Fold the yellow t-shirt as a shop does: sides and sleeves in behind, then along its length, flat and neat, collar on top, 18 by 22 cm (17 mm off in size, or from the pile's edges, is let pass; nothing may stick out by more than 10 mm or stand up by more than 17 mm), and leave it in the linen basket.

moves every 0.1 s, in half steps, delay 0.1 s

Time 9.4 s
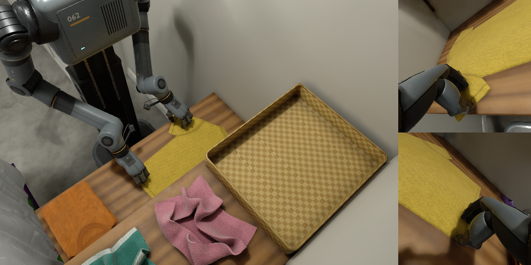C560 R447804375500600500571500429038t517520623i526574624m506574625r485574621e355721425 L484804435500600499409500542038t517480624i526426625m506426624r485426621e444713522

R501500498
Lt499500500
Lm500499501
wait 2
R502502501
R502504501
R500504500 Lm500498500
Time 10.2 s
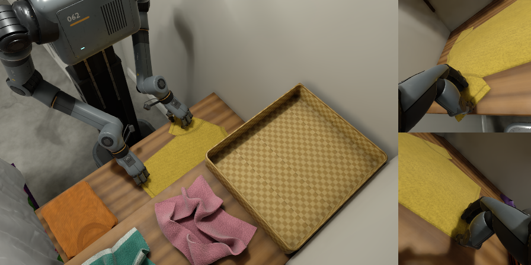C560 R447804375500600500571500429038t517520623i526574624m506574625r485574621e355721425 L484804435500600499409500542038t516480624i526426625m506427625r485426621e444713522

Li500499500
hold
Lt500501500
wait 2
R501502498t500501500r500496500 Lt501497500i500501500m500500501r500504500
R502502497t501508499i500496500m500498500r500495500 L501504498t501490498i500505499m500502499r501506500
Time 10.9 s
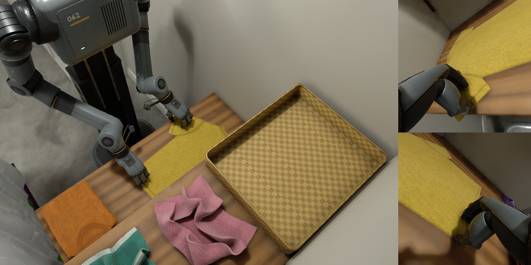C560 R447805375500600500571500429038t517520623i526574624m506574625r485573621e355721425 L484804435500600499409500542038t517480624i526426625m506426624r485426621e444713522

Rt500503500m500497500r500498500 L504504498t502481496i499510498m500505499
R504502498t501512498i500494499m500496499r500497500 Lt502472492i499516497m500508498r500503500
R504502498498500499500t502523493i499487497m500492498r500497500 L503504500t502474491i499515496m500509498r500503500
R502502497t503533488i499482495m500489497r500496500 L503502500501500498500t501484494i499511497m500507498r500504500
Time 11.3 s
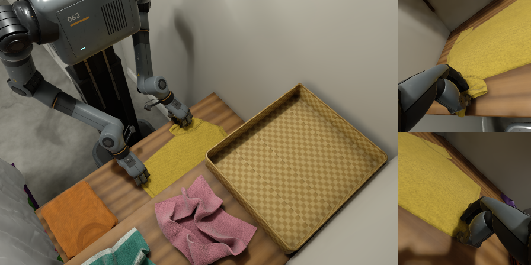C560 R448805374500600500571500429025t517528622i526569624m506571624r485570621e356721425 L485804434500600500409500542007t518458619i525438623m506432623r485432621e444713522

Rt502524490i499485496r500496500 L503500500t500497500i500506499m500505500r501506500
R502500497t501510497i499492498m500494499r500495500 L501500498t500503502i500503500m500502501
R504500498t500503500i499494499m500497500r500495500 L504500498t500506503i500502500r500505500
R504500498t500499502i500496500m500498501r500495500 Lt500506503i500501500m500500501
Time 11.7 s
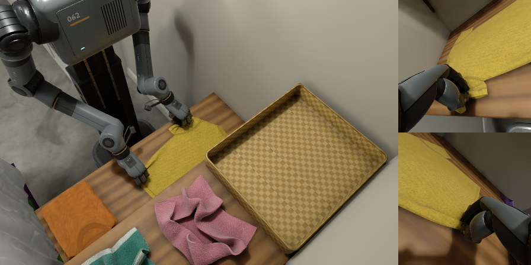C560 R448805374500600499570499429000t518547618i525561623m506562622r486563621e357722425 L486804434501600500409501542001t518457619i525441623m506438623r486438621e444713521

R502500497t500496503i500497500r500496500 L504502498498500499500t500506503i500499501m500499501r500501500
R502502497t499494503i500498500m500499501r500496500 Lt499509503i500496502m500498501r500497500
Rt499494503i500499500r500497500 Lt499511503i501494502m500497502r500495500
Rt499494502i500500501r500497500 Lt499511502
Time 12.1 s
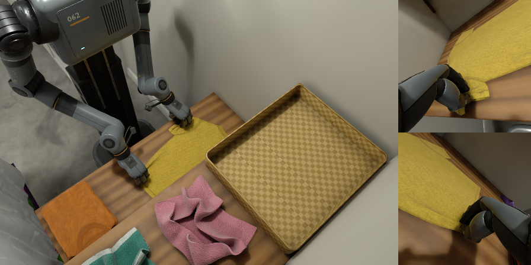C560 R449805373501600499571499429002t517541621i525559623m506560623r486559621e357722424 L486804434501600499409502542010t517465622i525439624m506437624r486437621e444713521

Rt500495502i500501501 Lt499509502i500494501m500497501
L502504501t500508502
Rt500497501m500500501r500499500 Lt500506501i500496501
Ri500502501
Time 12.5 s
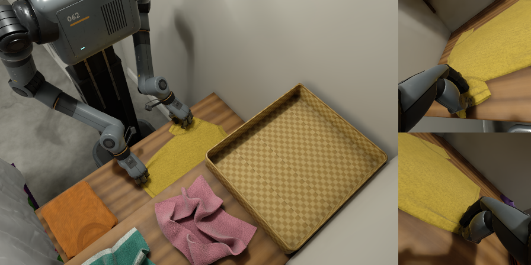C560 R449805373501600499571499429006t517537622i525559624m506560624r487557621e357722424 L486804433501600499409502542021t517472624i525434625m506434625r486435621e444713521

Rr500499500
R500502500 Li500499500
Rr500499500
hold
Rt500498500 Lt500497500i500502500m500501500r500504500
Rt500497500i500502500m500502500r500503500 L500504500t501486497i499508498m500504499r500505500
Rt500497501m500501500r500505500 Lt503474491i499515495m500507497
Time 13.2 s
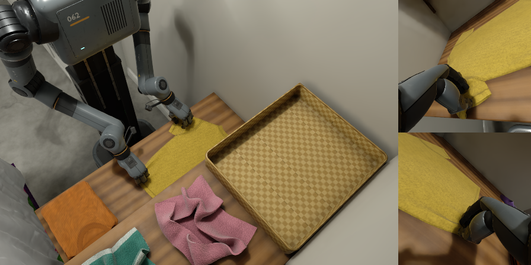C560 R449805373501600499571499429008t517535623i525559624m506560624r487556621e357722425 L486804434501600499409502542018t517470623i525436624m506436624r486438621e444714521

R501502498r499506500 L503504500t505464483i498521492m500511495r500504500
Rt500501500i500500501r500499500 L504502498m500510497
Rt501511497i500494499m500497500r500496500 L504500498t504477488i499515494m500507498r500502500
Rt502523492i499487496m500494498 Li499516493m500507498r500502500
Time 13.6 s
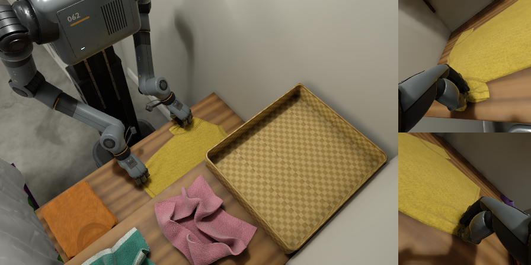C560 R449805373501600499571499429007t517536623i525559624m506560624r486558621e357722424 L487804433501600499409501542000t517455619i525442623m506442623r486441621e445714521

Rt504532484i498481492m500490496r500497500 L504500498t505477488i499518493m500508497r500503500
R501502498t504529484i499482492m500490496r500497500 Lt505476488m500509497r500503500
Rt505529484i498481491 L504502498t505476487i498519492r500503500
Rm500491496 Lt505475486i498520491m500510496r500503500
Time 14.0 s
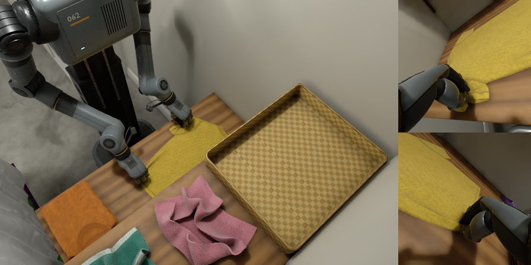C560 R449805373501600499571499429000t517543621i524557624m506556623r487554621e357722424 L487804433501600499409502542000t517455620i524442624m506442623r487445621e445714521

Rt505529484i498480491m500490496r500498500 Lt505474486
hold
Li498520491m500511495r500501500
Rt505529483i498479490m500490495r500499500
Rt505530483 Lt505474485i498521491m500511495r500501500
hold
Lt506473485m500511495
Rm500489495 Lr500501500
R501500498 L500498500502502501500i498521490m500512495
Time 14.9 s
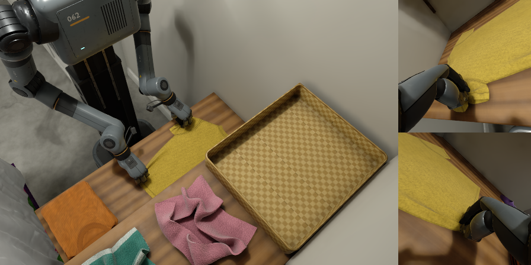C560 R449805373501600499571499429000t516544621i524557624m506556624r487552621e357722424 L488804433502600499409502542000t516455620i524444624m506443624r487448621e445714521

R501498498502500501500 L501492498503504502500t506472484
R501496498503500502500 L502486497502506504500r500501500
R501494498503500502500 L502482497502506504500
R503492500503500502500 L504478495503506502500
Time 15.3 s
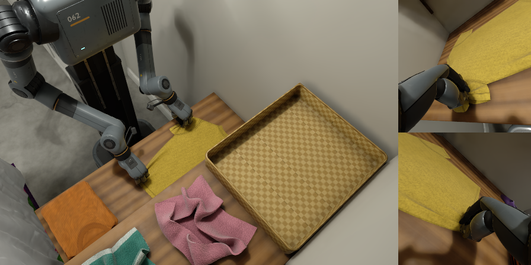C560 R449804373499600501571501429000t516544621i524557624m506556624r487552621e357722423 L488801433499600501411499546000t516455620i524444624m506443624r487449621e446714522

R503490500505500504500 L505476494505508504500
R502490497504500505500i498478490 L507476493504508505500
R504490495504500505500 L510476490504508505500
R505490494504500505500 L513474485505510504500
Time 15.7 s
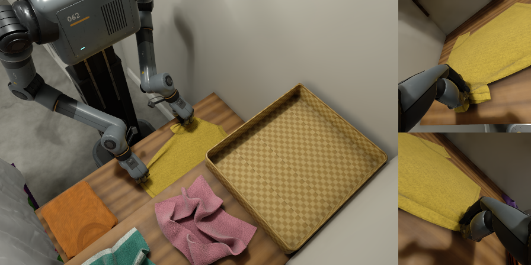C560 R450802372496600504570505429000t516544621i524556624m506556624r487552621e357722421 L489796431496600504414495550000t516455620i524444624m506443624r487449621e448714523

R506488495505500504500r500499500 L514472483505510504500
R506488495506500505500 L518472481505510506500
R507490493505500506500 L521474478505510506500
R509490491505500506500 L525476476505510506500
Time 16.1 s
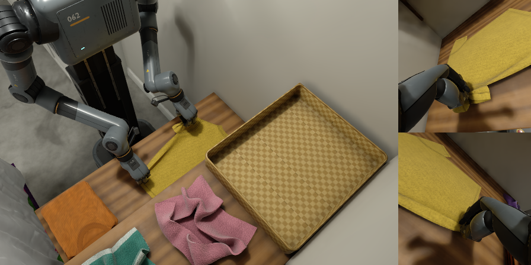C560 R451800371492599507570511429000t516544621i524556624m506556624r487551621e359723418 L493790428493599508418489557000t516455620i524444624m506443624r487449621e453715521

R509490491506500505500 L527478473505512506500
R511490488505500506500 L528478471505512506500
R511492488505500506500 L529482469505512506500
R511492488505500506500 L532486466505512506500
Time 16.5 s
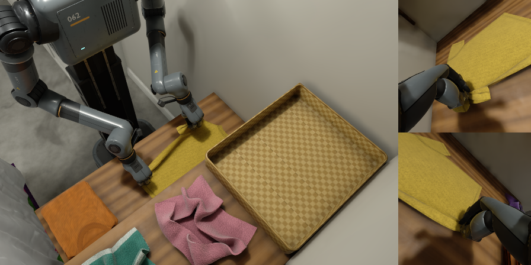C560 R453798369488599512569517430000t516544621i524556624m506556624r487551621e362724415 L499786422489599513424483563000t516455620i524444624m506443624r487449621e462719517

R511494488506500505500 L533488465505512506500i498521490
R511494488506500505500e516502474 L533492465505512506500
R511496488505500506500 L535496466505512506500
R510498490504500505500 L527498473505508504500
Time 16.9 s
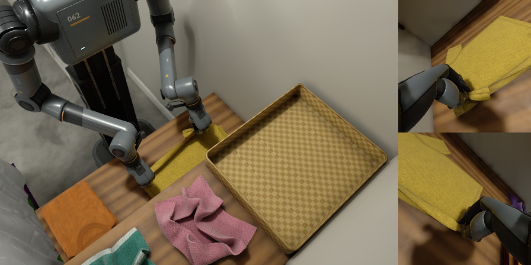C560 R455797367484597516569523431000t516544621i524556624m506556624r487551621e365725410 L506784415486597519431477569000t516455620i524444624m506443624r487449621e471721509

L512500487i498521490m500512494
hold
Lr500501500
Lt506471484
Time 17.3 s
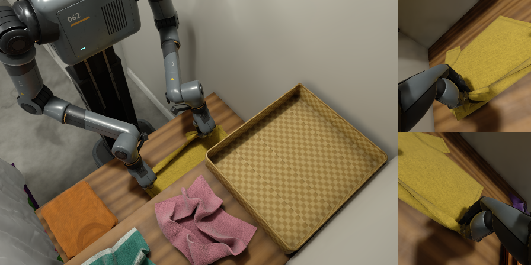C560 R456797366483597517568524431000t516544621i524556624m506556624r487551621e367725409 L508784413486597520432476569000t516455620i524444624m506443624r487449621e473722507

hold
hold
Lm500513494
Lt506471483i498522489
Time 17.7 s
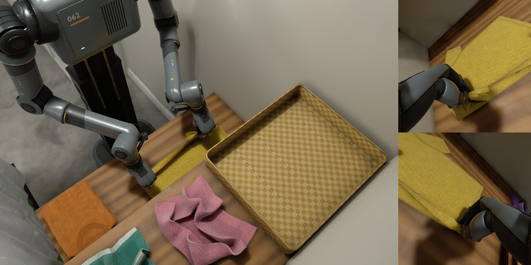C560 R456797366483597517568524431000t516544621i524556624m506556624r487551621e367725409 L508784413486597520432476569000t516454621i524444624m506443625r487450621e473722507

hold
R502500497503500502500 L509502491500504503500
R506500492505500504500 L522506479504508505500
R511502488506500505500 L529510469505512506500
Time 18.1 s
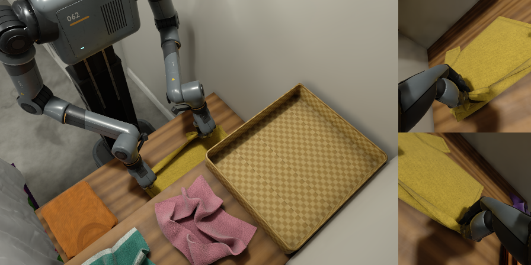C560 R456797366482597519568526431000t516544621i524556624m506556624r487551621e368725408 L509785411485596522434474571000t516454621i524444624m506443625r487450621e475722504

R514502488505498506500 L531512468505512506500
R511504491505498506500 L528514471505510506500
R507504493506500505500e513500475 L525516476504510505500
R506506495506500505500e511498468 L520518480504510505500
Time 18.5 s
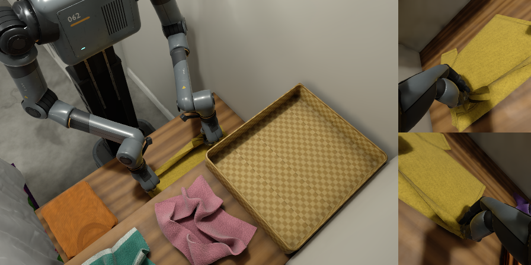C560 R458797364478595523567532433000t516544621i524556624m506556624r487551621e372725404 L515788405483595527442468575000t516454621i524444624m506443625r487450621e483723496

R505508494504500505500e509496470 L516522482504510505500
R506508492504500505500e512496477 L513524482504510505500
R505508494504500505500 L512524487505510504500
R505508496505500504500 L510522490505508504500
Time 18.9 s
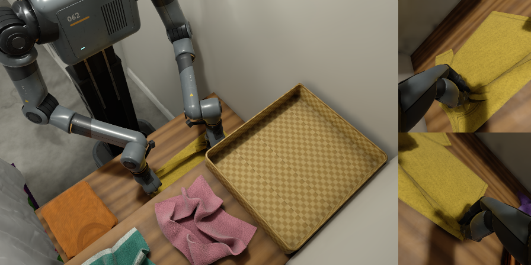C560 R459799362474593525566536434000t516544621i524556624m506556624r487551621e374725399 L518792402481593531448464577000t516454621i524444624m506443625r487450621e486722491

R504508498505500504500 L507520493502508504500
R501506498505500504500 L505520494502508504500
R500508500 L505520496503506502500
R501506498503500502500 L502518497503506502500
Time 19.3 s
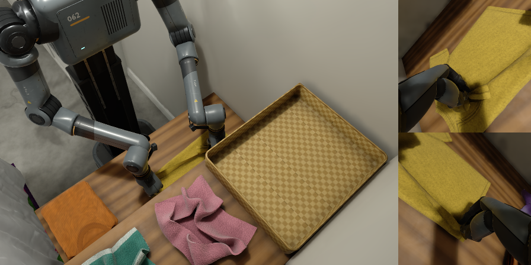C560 R460801362472592529565540435000t516544621i524556624m506556624r487551621e377724397 L520798400481591536454459579000t516454621i524444624m506443625r487450621e490722485

R501506498502500504500 L501516498502506504500
L501512498
hold
hold
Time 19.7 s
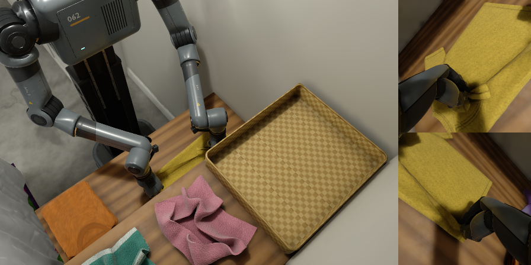C560 R460802362470591529564542436000t516544621i524556624m506556624r487551621e378724397 L520800400480591537457458580000t516454621i524444624m506443625r487450621e491721483

hold
hold
R500502500
Rt506528484i498479490 Lt506473484i498521490
Rt504517492i499486494m500493497r500503500 L500500500t504484492i499513494m500508496r500497500
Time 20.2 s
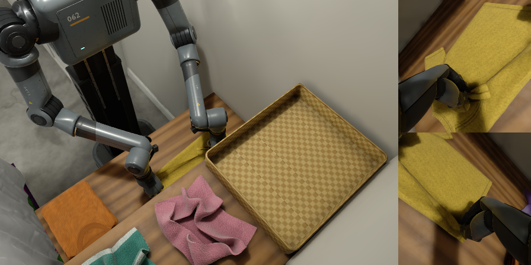C560 R460802362470591529564542436000t516544621i524556624m506556624r487551621e378724397 L520800400480591537457458580000t516454621i524444624m506443625r487450621e491721483

R501498498t502498501i500499499m500501500r499508500 Lt502503501i500501499m500500499r499492500
R501496498t501489503i500504501m500505501 L501500498t501512503i500495500m500497500r499489500
Rt501488503i500505500r499508500 Lt501513503r499493500
R501498498t500486502i501507500m500507500r499507500 L501498498t500515502i501492501m500494500r499493500
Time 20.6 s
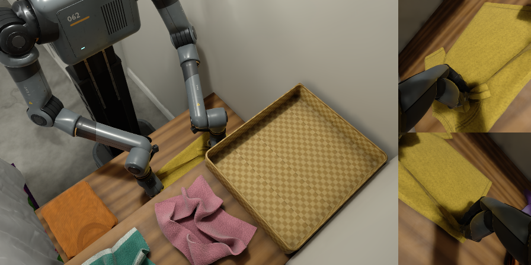C560 R460801361470591529564542436004t517538623i525558625m506559624r486558621e379724397 L520800400480591537457458580003t517461623i524442624m506441624r486441621e491721483

Rt500494501i500503500m500503500r500504500 Lt500506501i500496501m500497500r500497500
R501498498t500495500i500505500m500505500r499506500 L501498498t500506500i501494500m500494500r499494500
R501498498m500503500r500503500 Lt500502500i500497500m500497500r500497500
R502498497t500495500i501506500m500506500r499506500 L501498498t500505500i501495500m500494500r499494500
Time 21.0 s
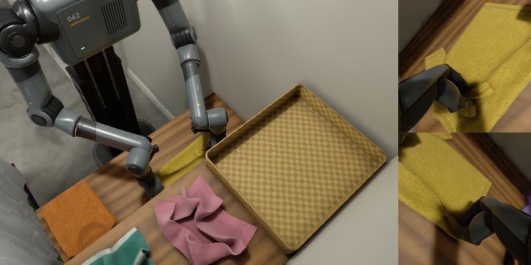C560 R460801361470591529564542436019t517529624i525564625m506565625r486565621e379724396 L521800400480591537457458580019t517471624i525435625m506436624r486435621e491721483

Rt500498500i500503500m500503500r500502500 Lt500502500i500498500m500497500r500498500
R501498498t500494500i501506500m500506500r499506500 L500498497t500506500i501494500m500494500r499494500
Rm500504500 L500500497
Ri500503500
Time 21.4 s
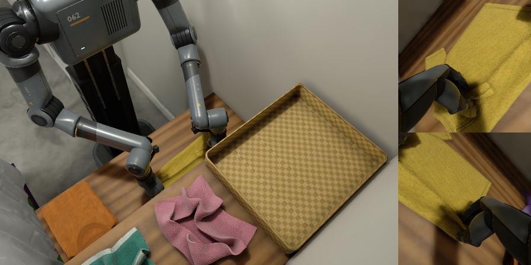C560 R461801361470591529564542436030t517524624i526570624m506570625r485570621e379724396 L521800399480591537457458580029t517476624i526430625m506430624r485430621e491721482

L500500500i500499500
hold
hold
R504498498500500497500 L500500503494500495500
R506496495498500496500 L500500503486500492500
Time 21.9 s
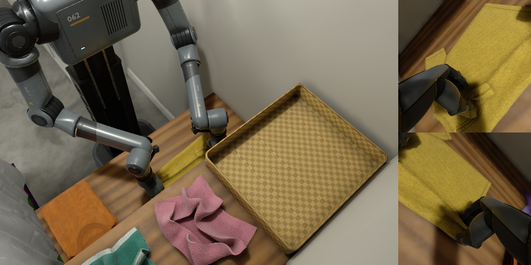C560 R461801360471591529564541436034t517521624i526572624m506572625r485572621e379724396 L521800399481592535457460581034t517478624i526428625m506428624r485428621e491721483

R506496492494500495500 L500500503481500489500
R506496492492500494500 L500502503478500486500
R507496493493500493500 L500504503475500487500
R509494491491500491500i500501500 L500504503473500486500
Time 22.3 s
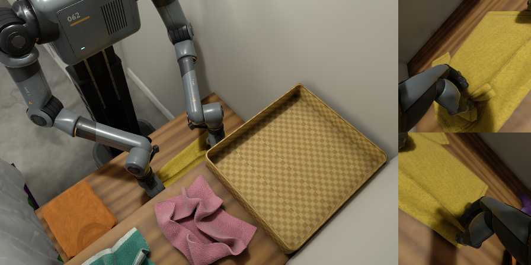C560 R463800359475594525566535434034t517521624i526572624m506572625r485572621e378724396 L521800399490597520454477586034t517478624i526428625m506428624r485428621e486722491

R510494490491500491500 L502502501472500485500
R510494490491500491500 L502502501472500485500
R510492490490500490500 L501500498478500489500
R511492488490500490500t500499500m500501500r500501500 L502500494487500493500
